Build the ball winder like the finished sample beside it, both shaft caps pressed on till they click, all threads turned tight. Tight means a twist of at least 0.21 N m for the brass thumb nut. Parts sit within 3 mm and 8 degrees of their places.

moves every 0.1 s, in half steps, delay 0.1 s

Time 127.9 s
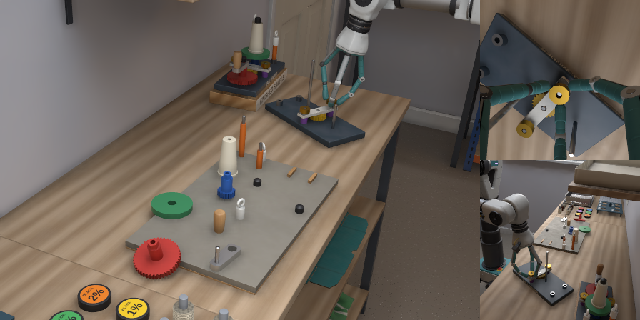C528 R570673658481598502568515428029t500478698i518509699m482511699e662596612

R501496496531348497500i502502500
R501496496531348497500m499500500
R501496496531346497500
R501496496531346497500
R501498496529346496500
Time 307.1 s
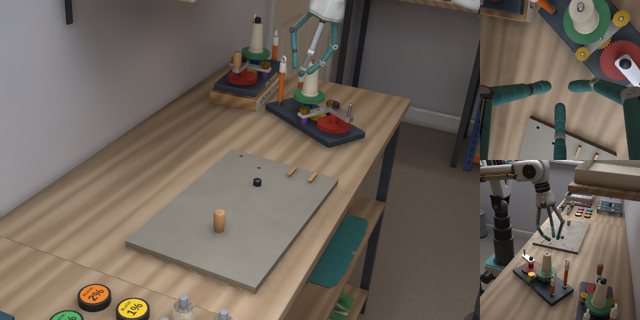C528 R544645632476597510574525438027t500480699i517510699m482510699e647587601

R452546365497488491500t500499501i501501501m500500501
R451546367497488491500
R451548367497488491500t500496501
R453548368499488494500e441498503
R453548368499488494500
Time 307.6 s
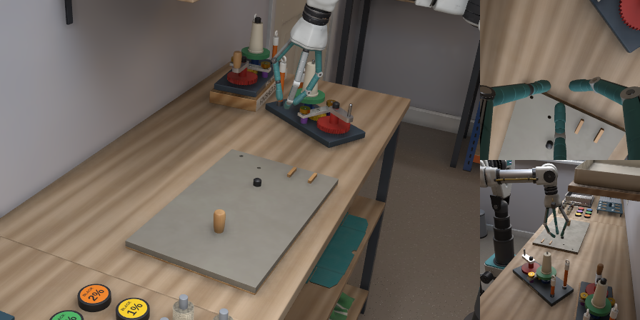C528 R535655606481598507580520444028t500479700i518510700m482510700e638588602

R453548368499488494500
R451548367499488492500
R451548367499488492500
R453546370499488492500
R456544376499488494500e409508486
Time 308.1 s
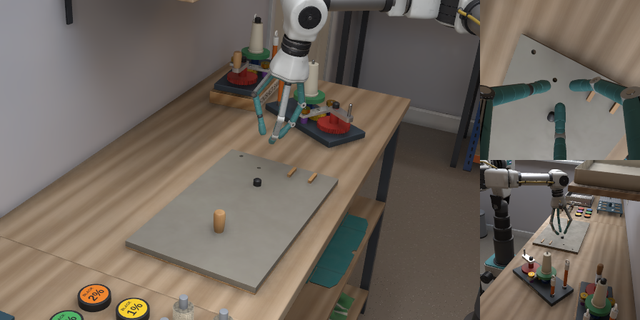C528 R525665580486599506586515451029t500479700i518511700m482510700e622588602

R463536395499490496500
R473528421499492496500
R483516451
hold
hold
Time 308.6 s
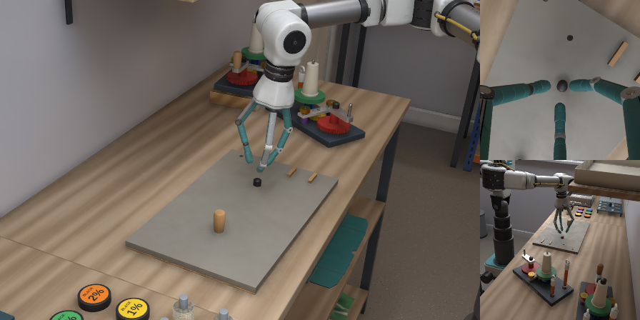C528 R519672562489599505589512456029t500479700i518511700m482510700e606590599

hold
hold
R503508496
R503520496
R503536496
R502546498t500503500i497498500m503498500
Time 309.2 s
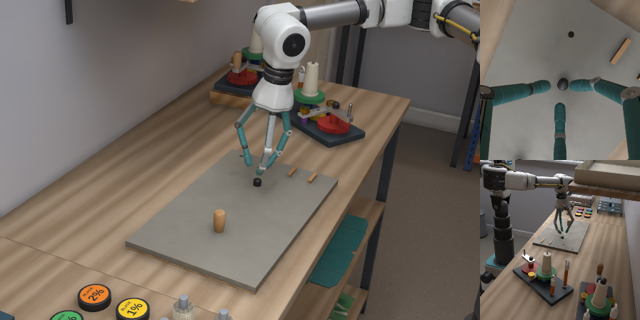C528 R519673562489599504589512456029t500479700i518511700m482510700e605590599

R502544498t500509500i495497500m505497500
R503538496t500505500
R501522496t500505500i495497500m505497500
Rt500501500i499499500m501500500
Rt500506498i494496497m506497497
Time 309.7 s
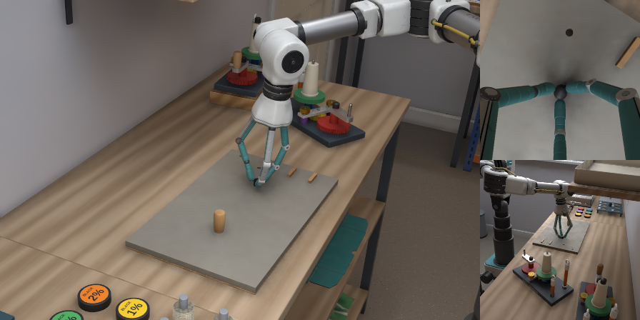C528 R519681562489599504589512456016t500486700i513508700m487507700e605594598

Rt500510496i488493495m512493495
Rt500513495i484491493m515491493
Rm514491494
R503490505t500511497
R508476515
